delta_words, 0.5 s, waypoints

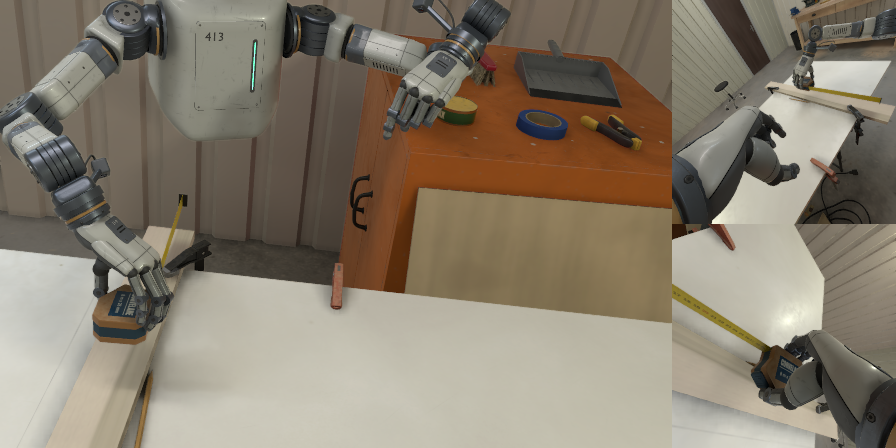R -214 649 753, -5 97 -24, 99 2 -13, 60, tips 28 9 124, 21 83 125, 4 86 126, -13 88 122, -28 81 109. L 156 452 1029, -26 96 3, 53 12 84, 30, tips 15 -15 125, 15 -78 126, 7 -44 74, -10 -40 66, -22 -39 60. Camera 797, 7 53 84, 99 -12 0

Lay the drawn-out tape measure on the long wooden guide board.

R left 18 down 21 near 4 ccw 10 tipleft 1 close 15t498531494i500483497m501490498r501497500l500500500 L right 0 close 1t500500500i500500500m500500500r500500500l500500500
